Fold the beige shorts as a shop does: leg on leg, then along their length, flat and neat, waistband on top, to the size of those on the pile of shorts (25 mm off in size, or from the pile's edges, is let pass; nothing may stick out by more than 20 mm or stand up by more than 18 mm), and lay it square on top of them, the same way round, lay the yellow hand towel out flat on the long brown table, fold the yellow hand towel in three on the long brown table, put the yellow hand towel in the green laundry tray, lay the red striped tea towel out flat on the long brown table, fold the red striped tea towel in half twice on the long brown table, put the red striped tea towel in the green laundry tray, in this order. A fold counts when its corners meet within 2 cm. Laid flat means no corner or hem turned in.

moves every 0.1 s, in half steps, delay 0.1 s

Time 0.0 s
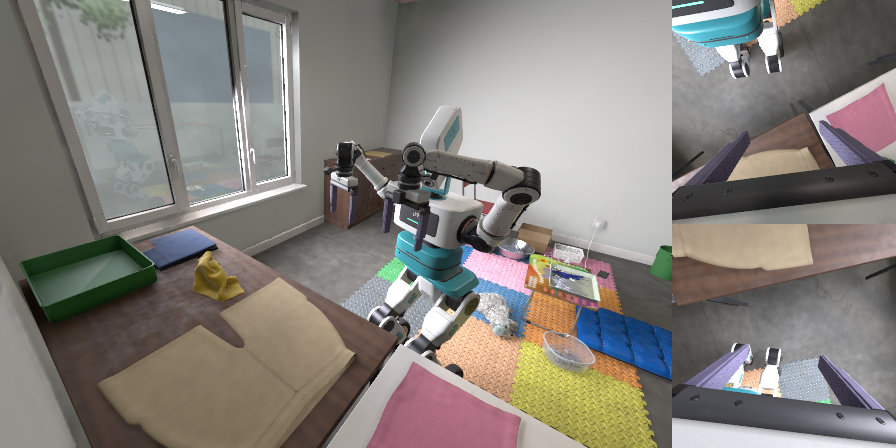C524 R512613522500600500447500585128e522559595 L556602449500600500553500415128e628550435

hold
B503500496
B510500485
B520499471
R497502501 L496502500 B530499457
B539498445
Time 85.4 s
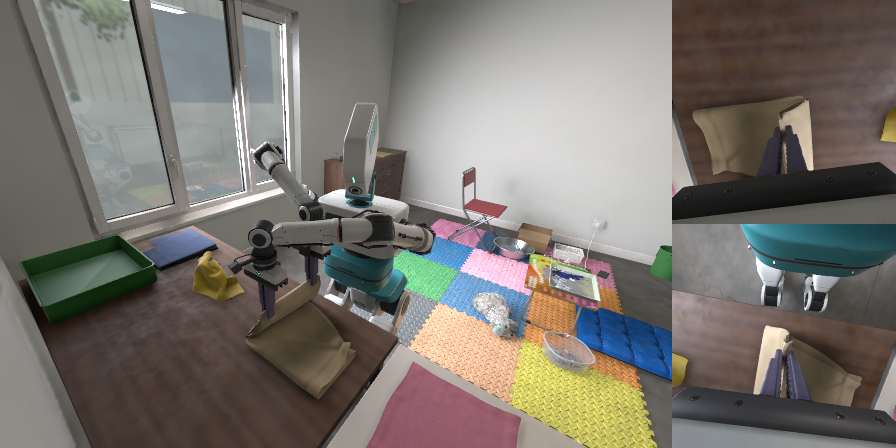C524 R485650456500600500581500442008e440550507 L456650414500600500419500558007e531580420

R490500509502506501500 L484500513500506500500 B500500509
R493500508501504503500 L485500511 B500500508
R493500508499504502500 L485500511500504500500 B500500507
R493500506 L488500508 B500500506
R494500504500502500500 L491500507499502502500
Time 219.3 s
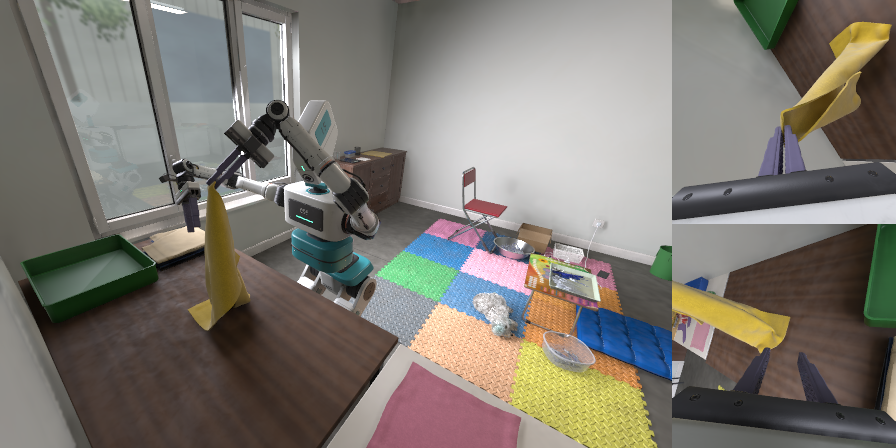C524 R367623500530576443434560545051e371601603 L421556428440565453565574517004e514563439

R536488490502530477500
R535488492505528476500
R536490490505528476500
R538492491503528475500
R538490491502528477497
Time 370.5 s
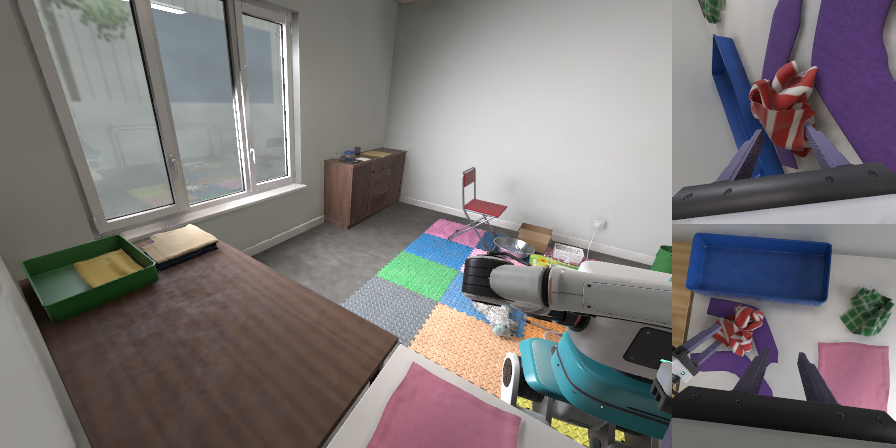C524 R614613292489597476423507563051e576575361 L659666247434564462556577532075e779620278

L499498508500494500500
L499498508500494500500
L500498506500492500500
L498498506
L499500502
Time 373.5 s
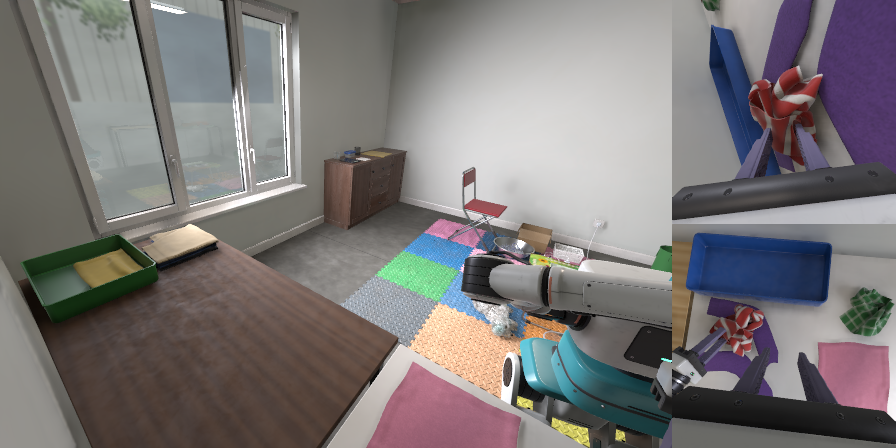C524 R614613291489597476423507563051e576575361 L656668249437564457553576537043e774622277

L504508501
L504508501500500500492
L504506501
L503506503498500499493
L505508504
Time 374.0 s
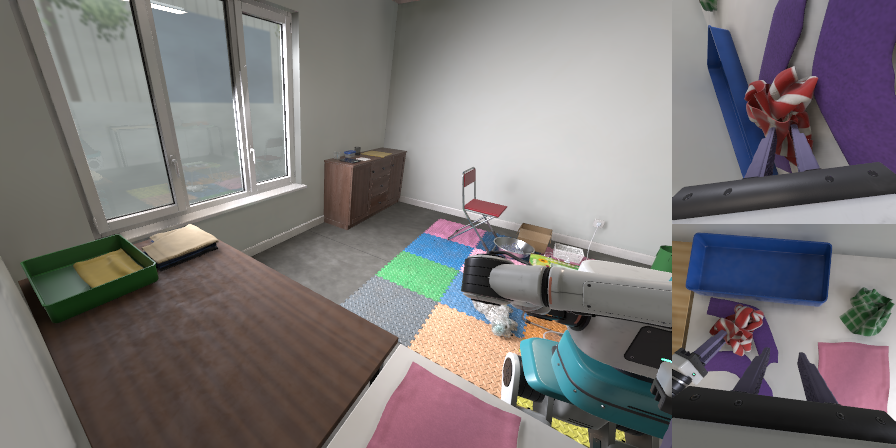C524 R614613292489597476423507563051e576575361 L657669249437564457553576537027e775623277

L505508504500500500493
L506506502
L504504501
L501504503
hold
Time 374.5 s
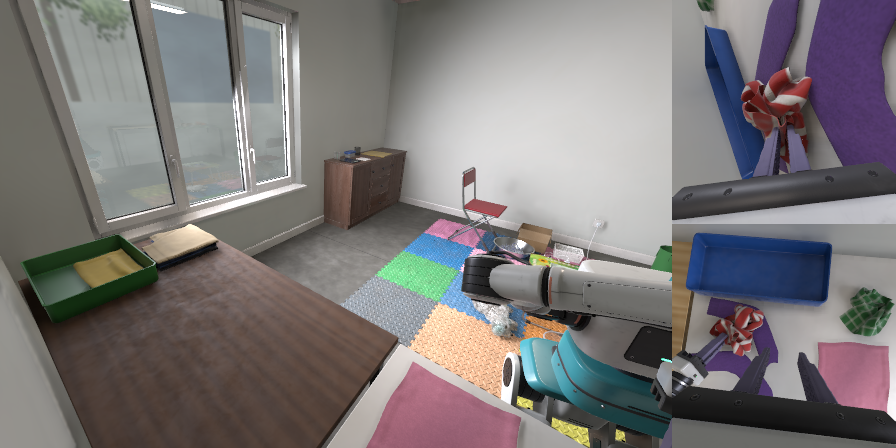C524 R614613292489597476423507563051e576575361 L659671250437564457553577536013e776624278

L500500500
hold
L500500500500500500497
hold
L502502501
L504504501
L502504501500500500497
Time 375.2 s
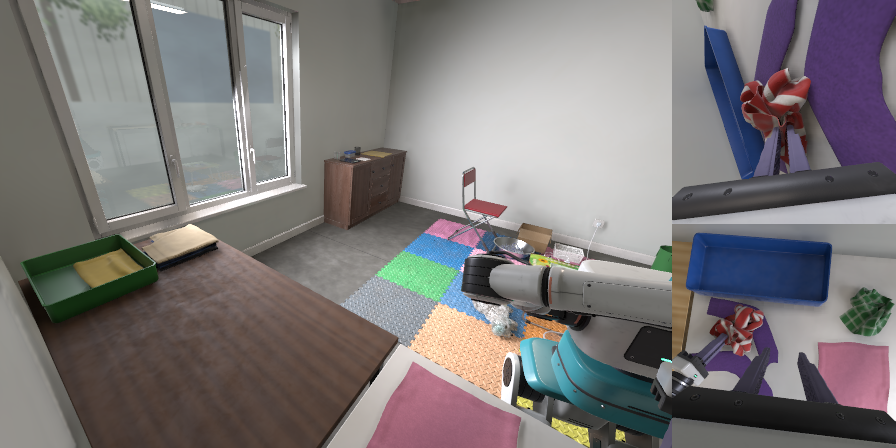C524 R614613292489597476423507563051e576575361 L659672250437564457553577536012e777624278

L502504501
L501502503500500500497
L501502503
L502502501500500500497
hold
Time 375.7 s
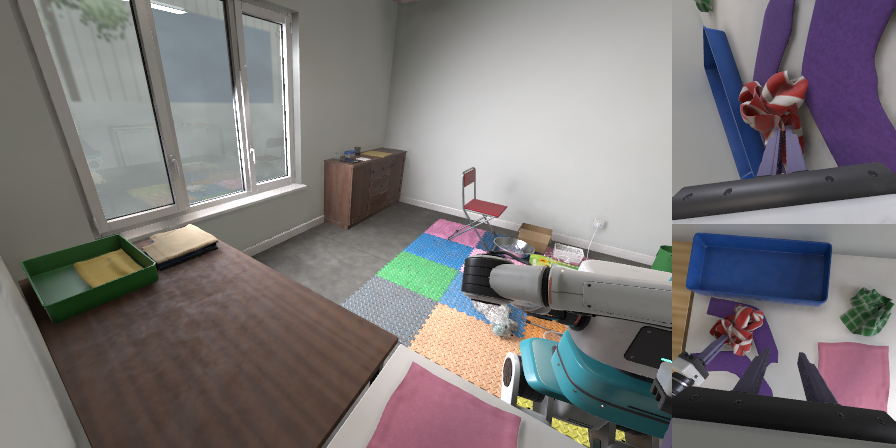C524 R614613292489597476423507563051e576575361 L659672251437564457553577536003e777625278

hold
hold
hold
hold
L500486500
L500470500
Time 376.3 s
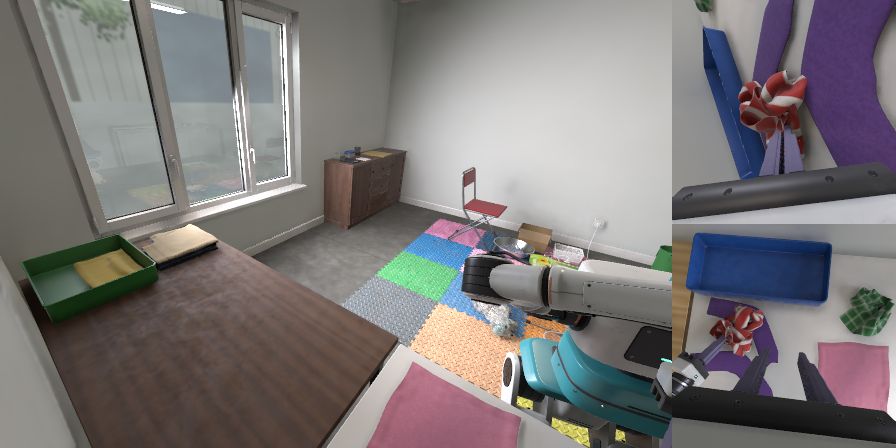C524 R614613292489597476423507563051e576575361 L660673251437564457553577536003e777625278

L500462500
L498462499
L498464499
L497464501
L499464502
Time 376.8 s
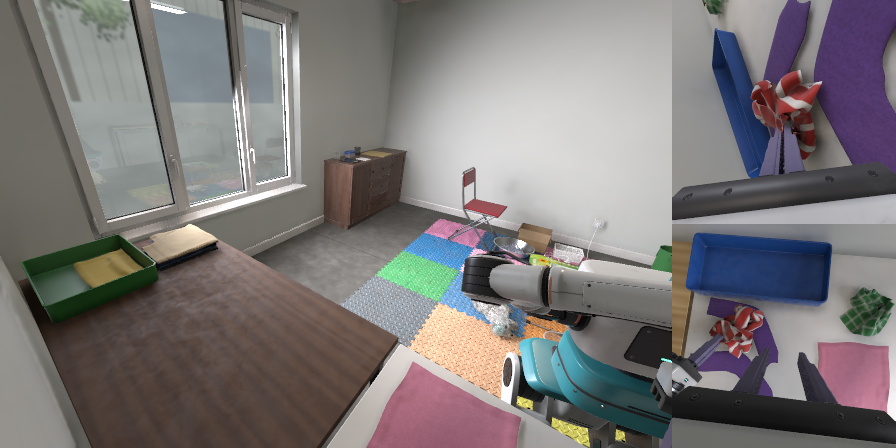C524 R614613291489597476423507563051e576575361 L659662251437564457553577536003e777619277

L500466500
L501480498
hold
hold
hold
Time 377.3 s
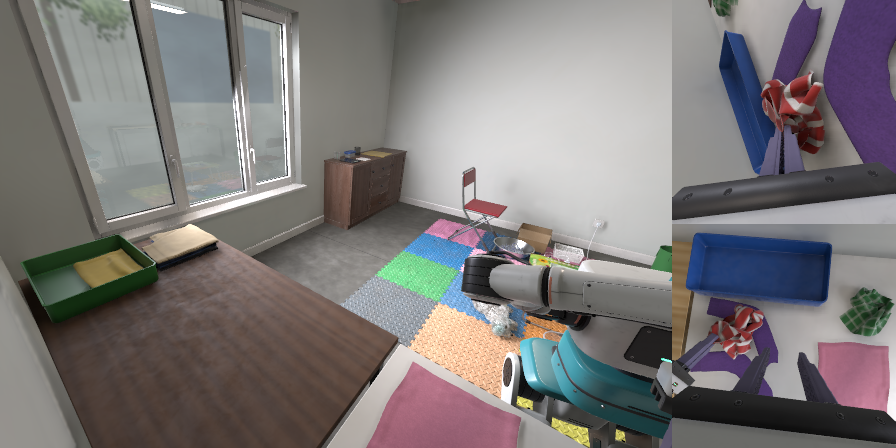C524 R614613292489597476423507563051e576575361 L659657251437564457553577536003e777617277

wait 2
L490474498e491478495
L480450497
L475442497
L477444498
L477442498
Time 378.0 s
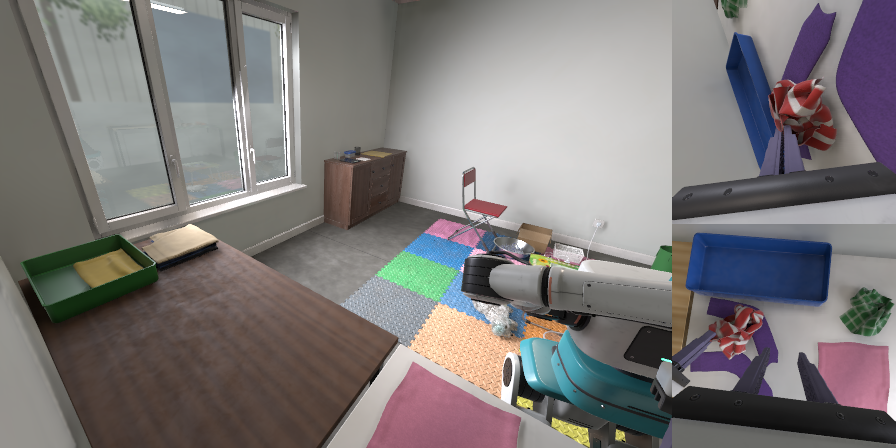C524 R614613292489597476423507563051e576575361 L656648250437564457553577536003e773612275

L478444496
L476444495
L478444496
L482444495
L484444496
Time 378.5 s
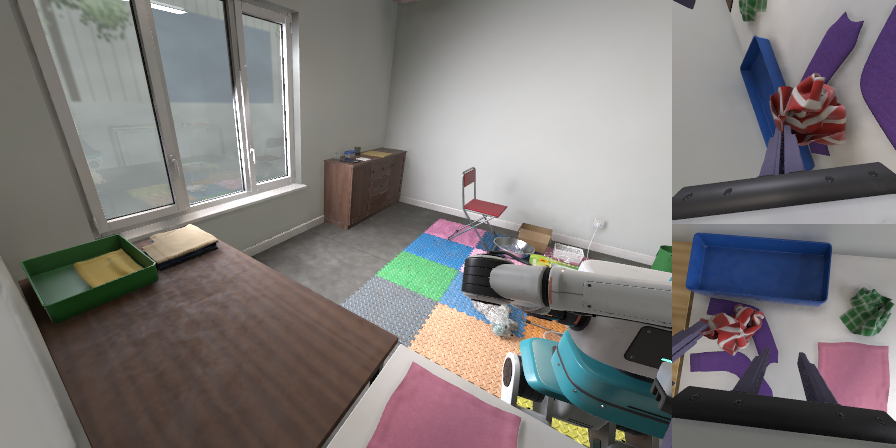C524 R614613291489597477423507563051e576575361 L650633249437564457553576536003e766604274

L487446495
L489446496
L489446496
L487444495
L487446495
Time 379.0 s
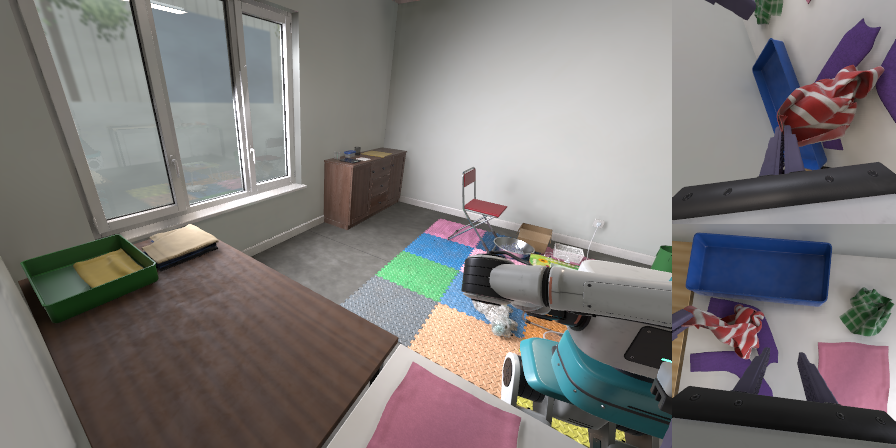C524 R614613291489597476423507563051e576575361 L646618248437564457553577536003e760597273

L487446495
L489446496
L489450496
L493470497
L498488499
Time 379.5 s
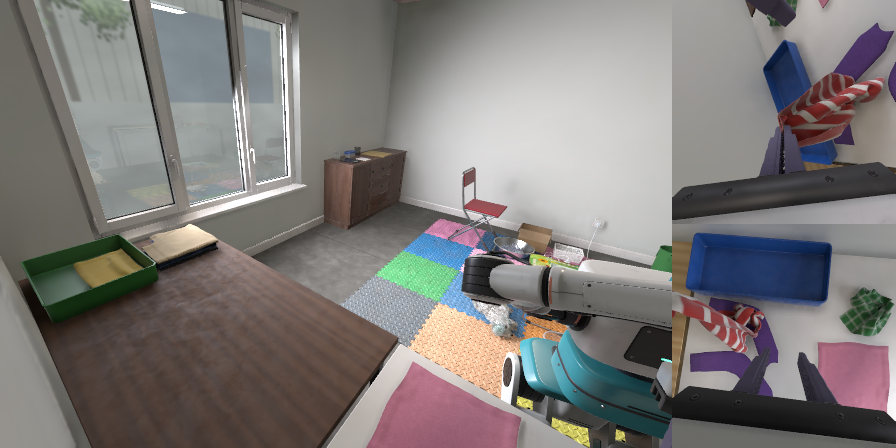C524 R614613292489597476423507563051e576575361 L643603247437565457553576536003e754590274

Le504494501
hold
hold
hold
hold
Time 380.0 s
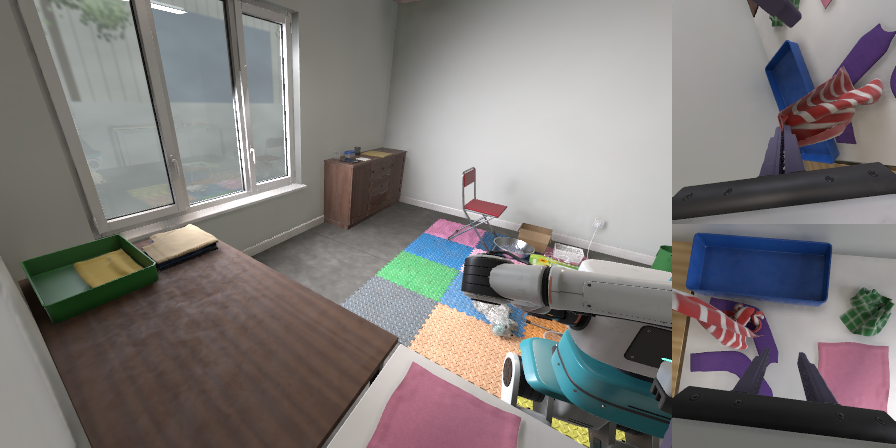C524 R614613292489597476423507563051e575575361 L642601247437564457553577536003e754588275

hold
hold
hold
hold
hold
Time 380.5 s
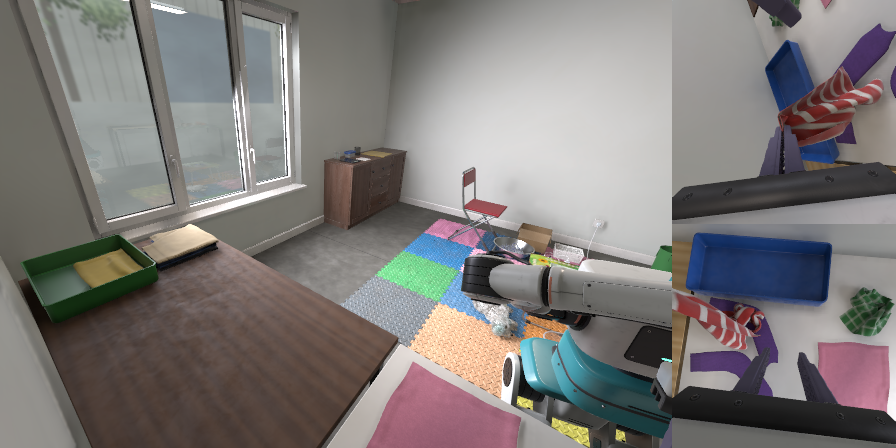C524 R614613291489597476423507563051e575575361 L642601247437564457553577536003e754588275

hold
hold
hold
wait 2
L494468500
L487436499
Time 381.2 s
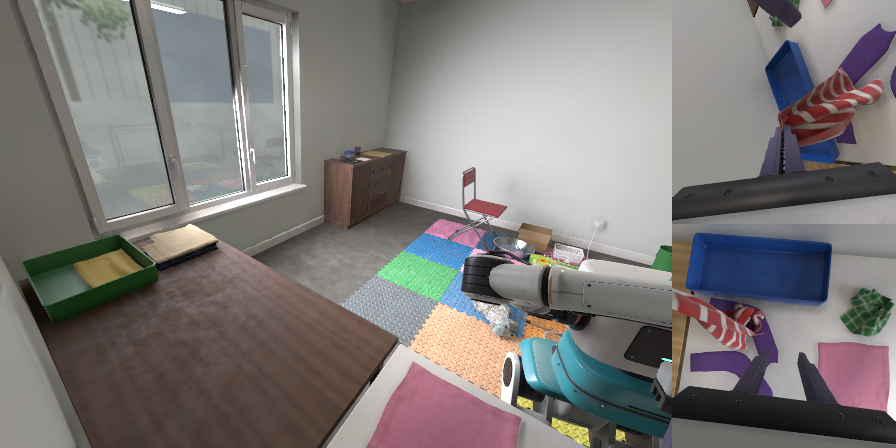C524 R614613291489597476423507563051e575575361 L642601247437564457553577536003e754588275

L486422503
L487426501
L487426501
L487424501499500502500
L492424503499500504500
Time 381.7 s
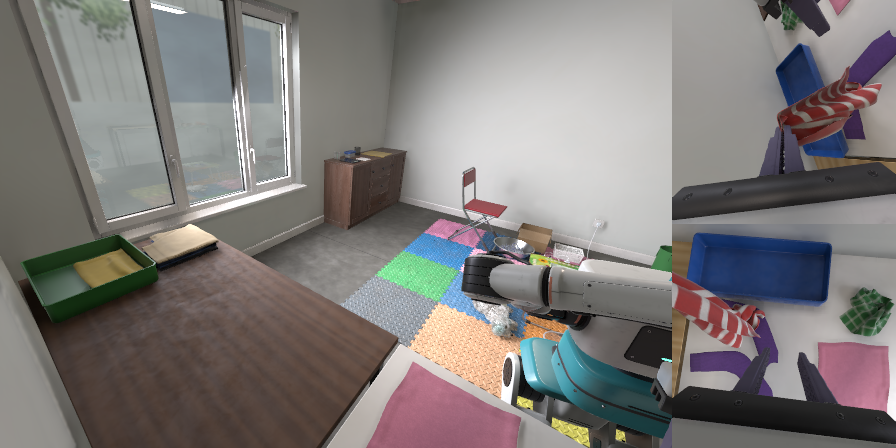C524 R614613291489597477423507563051e576575361 L639582247437565457553576536003e745578278

L499424504496500505500
L499424504495498507500
L498426506495498509500
L500424506495500509500
L500430504495500507500
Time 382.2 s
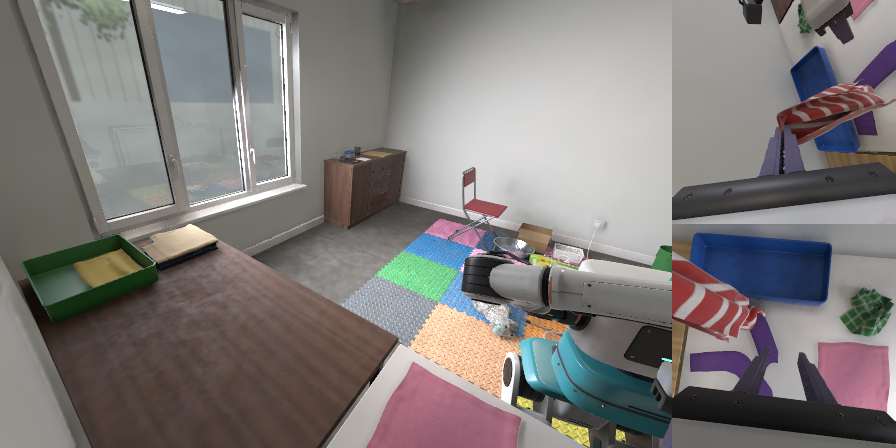C524 R614613292489597476423507563051e576575361 L637561248434560455549580534003e739569284

L499458502
L499486502497500501500
hold
hold
hold
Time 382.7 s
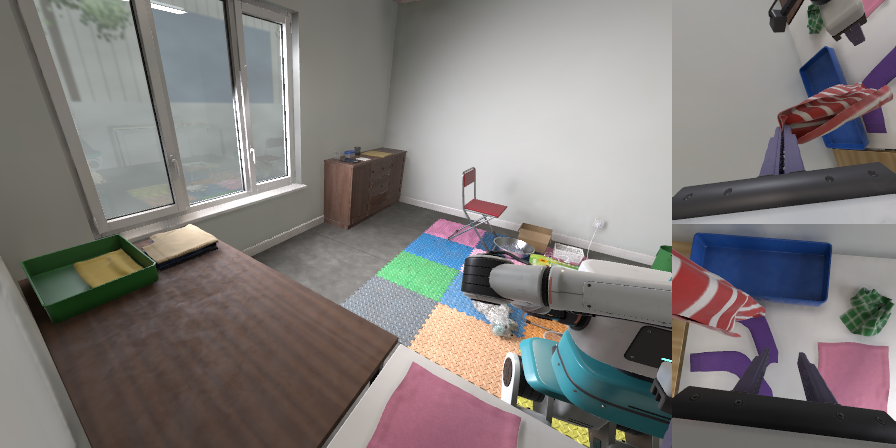C524 R614613291489597477423507563051e576575361 L638552249432557454547582532003e737564287

hold
L499500497
L499498497
hold
hold
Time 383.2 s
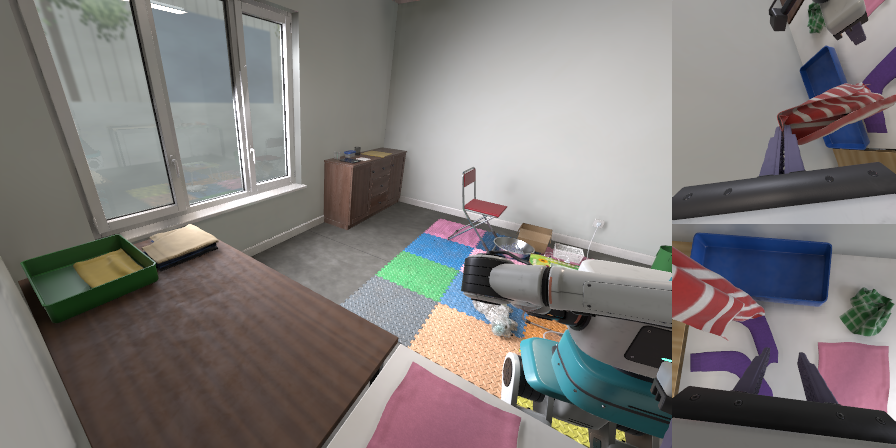C524 R614613291489597476423507563051e575575361 L637552248432557454547582532003e737564287

hold
hold
hold
hold
R500492500e500492500 L500492500e502490501
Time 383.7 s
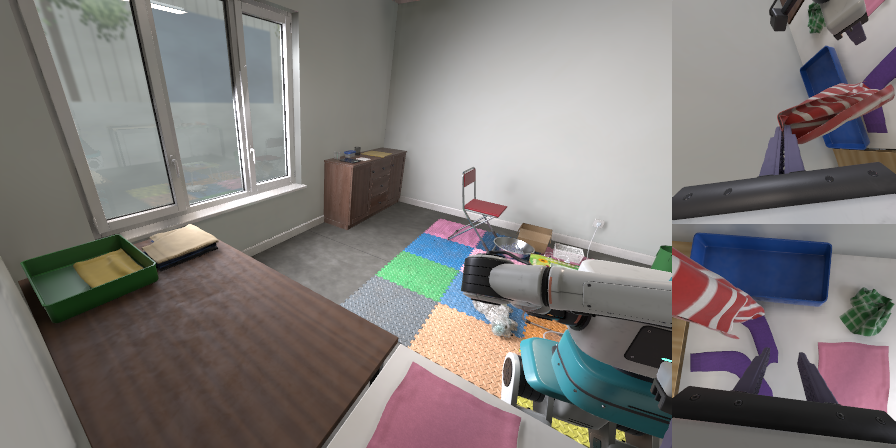C524 R614613291489597476423507563051e575575361 L637551248432557454547582532003e737564287

R500478500e500480500 L500478500e502478501
R500466500e500466500 L500464500e500466500
R500456500e500458500 L500456500e499458502
R500448500e503454499 L500448500e496452505
R502450501e503454499 L500450500e496454505
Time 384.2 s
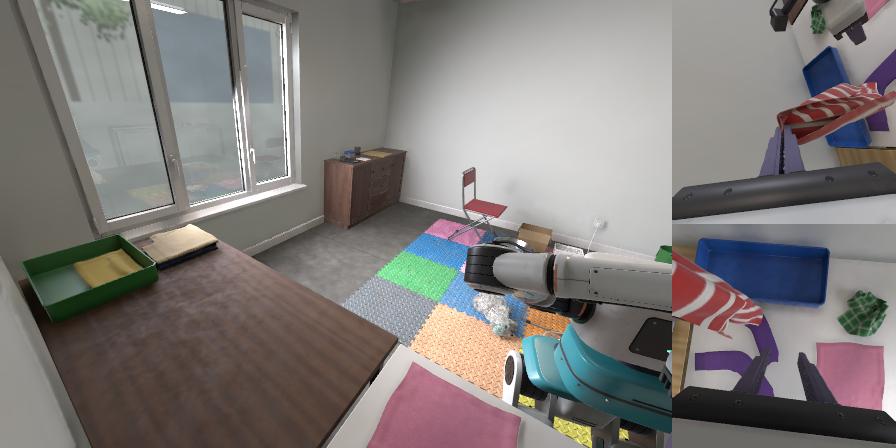C524 R614606291489597476423507563051e576568361 L637544248432557454547582532003e737557288

R500456500e502458501 L500456500e499458502
R498460499e500460500 L500460500e500460500
R500462500e500460500 L500460500e501460498
R500462500e500460500 L500460500e503460499
R500462500e500462500 L500462500e503462499
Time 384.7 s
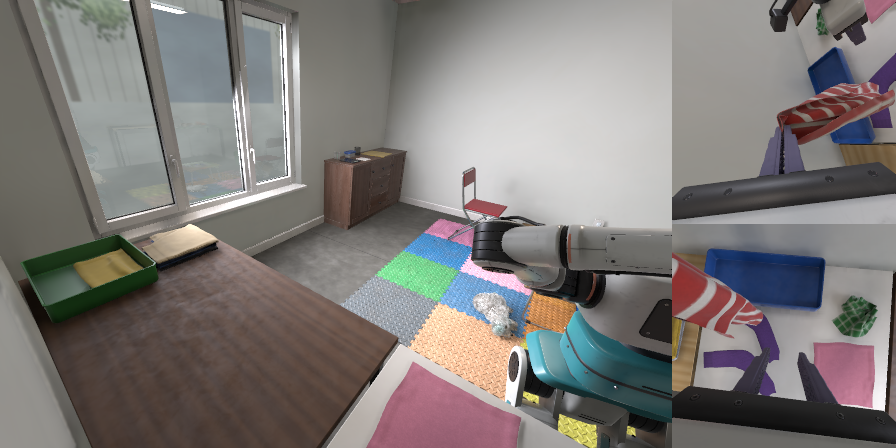C524 R614594291489597476423507563051e576556361 L637532248432557454547582532003e736545289

R500460500e500462500 L500462500e500462500
R500462500e500462500 L500462500e500462500
R500462500e500462500 L500462500e501462498
R500464500e498462499 L500462500e501462498
R500470500e497464501 L500468500e507466494
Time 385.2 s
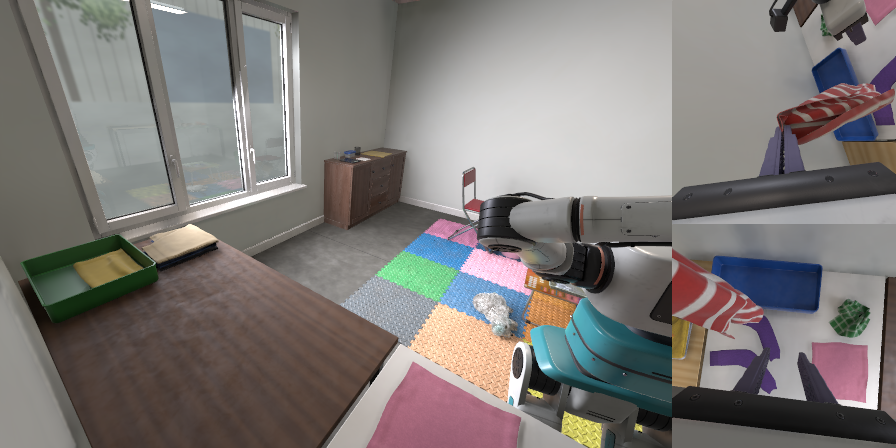C524 R614583291489597476423507563051e576545361 L637521249432557454547582532003e736534289

R500482500e497474501 L500482500e507476492
hold
L501500498
hold
hold
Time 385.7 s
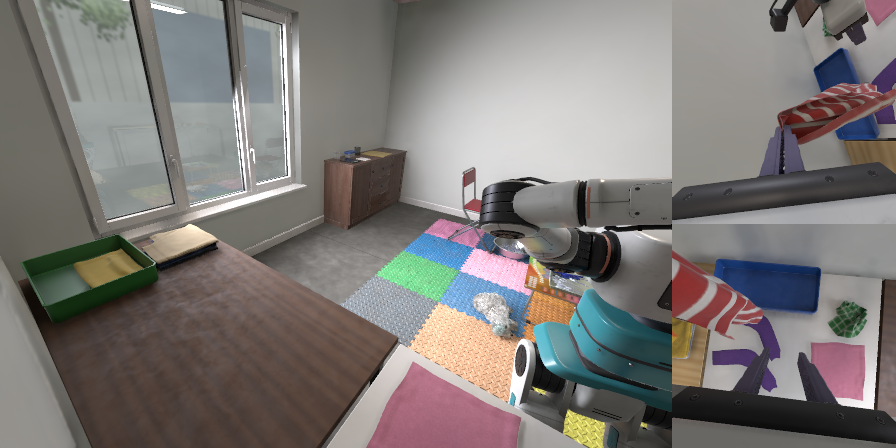C524 R614579291489597477423507563051e575540361 L637517248432557454547582532003e737529287

hold
R500498500
hold
hold
hold
hold
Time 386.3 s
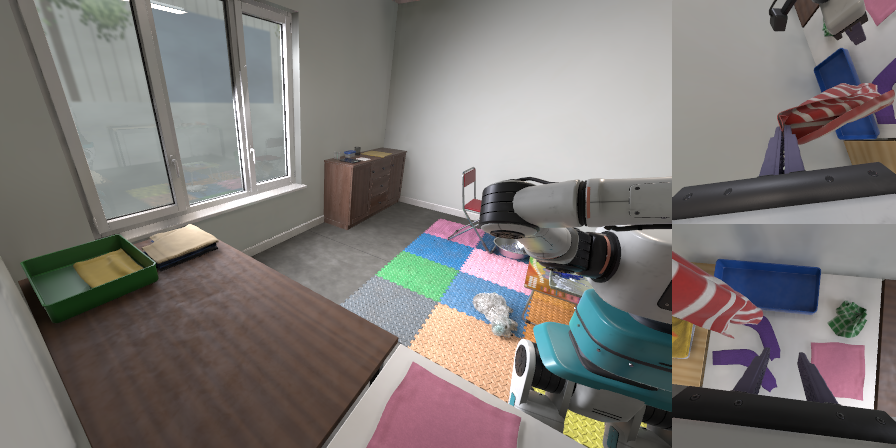C524 R614578291489597476423507563051e576540361 L637517248432557454547582532003e737529288

hold
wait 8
B499500502
B497500508
B494500516
B491500525
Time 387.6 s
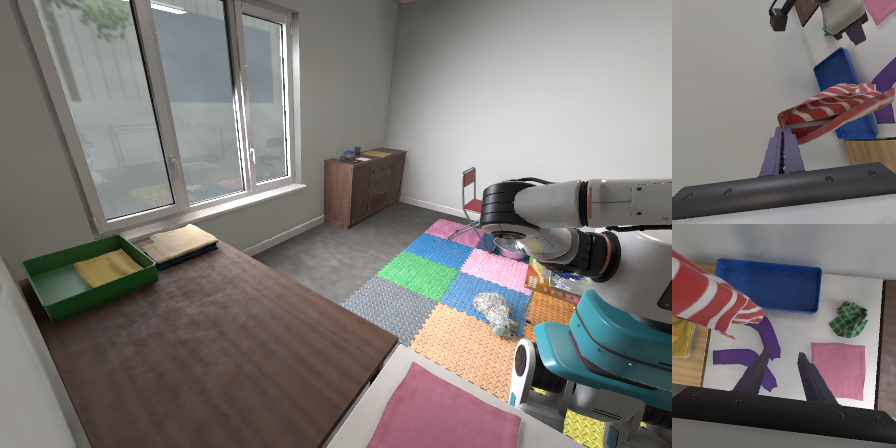C524 R615579291490597476422507562051e576540360 L639517248433557453547582533003e739529288

B488500533
R503500499 L502498501 B485499540
B483499546
L502498501 B481499552
B479499559
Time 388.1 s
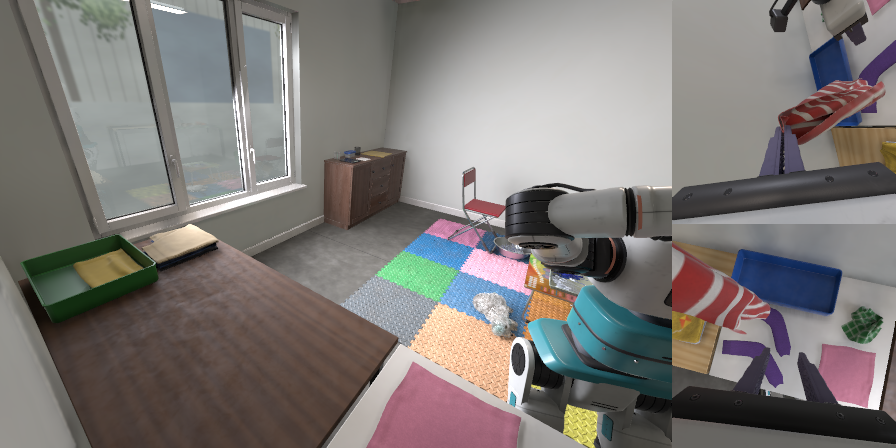C524 R630579288493597475415507551051e582540351 L660517248440557444542582539003e753529302

B476499564
R502498501 L502500501 B474498569
B473498573
L501498503 B473498576
B472498578
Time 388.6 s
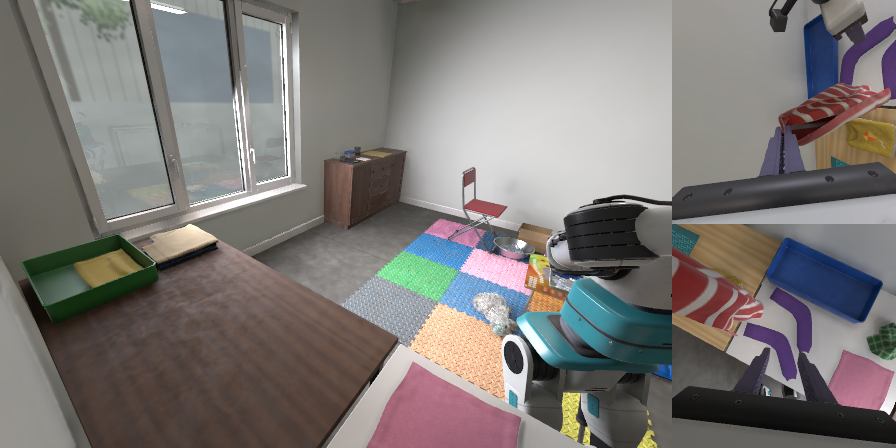C524 R660578287499597474404507528051e598540336 L698517256455557431531582548003e775529331

B471498580
B470498582
L500500500500498500500 B470498582
L500500500 B470498580
B471498578
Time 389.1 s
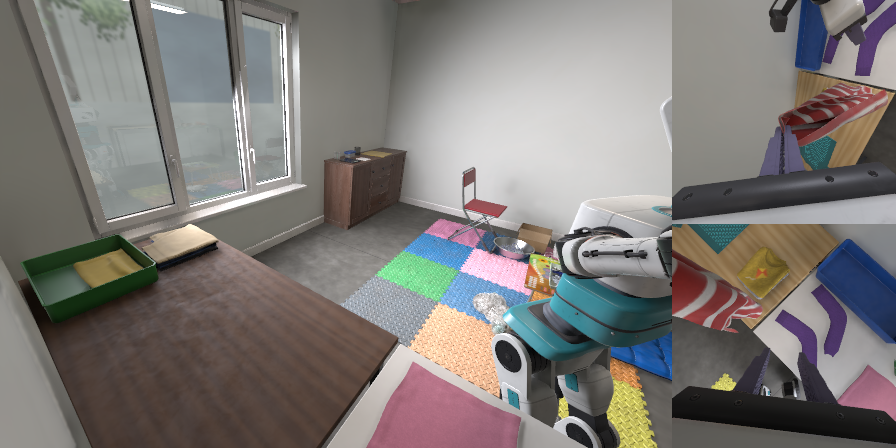C524 R695578296507597475400507498051e621540324 L741516279479557421515582555003e791529374

B472498577
B473498574
B475498569
B477498565
L499500497 B478499560
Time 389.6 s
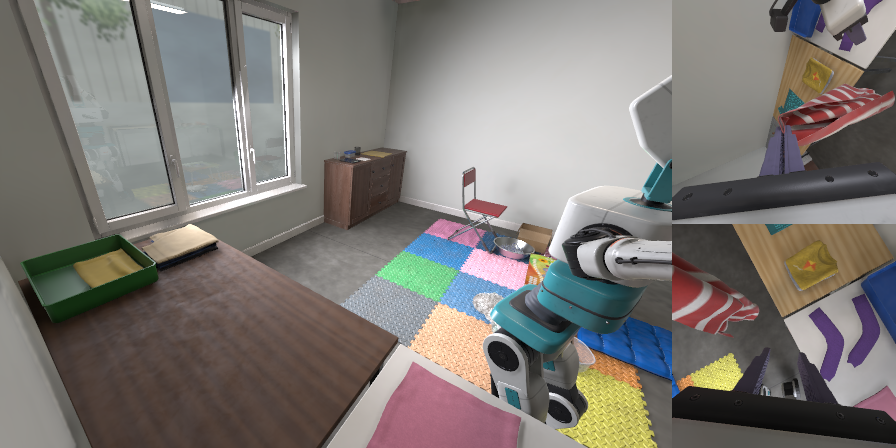C524 R724578314514597478405506469051e645540319 L773516311503557418498582557003e793529416

L499500497 B480499554
B483499547
R498500499 B485499540
B488500533
R498500499 B491500526
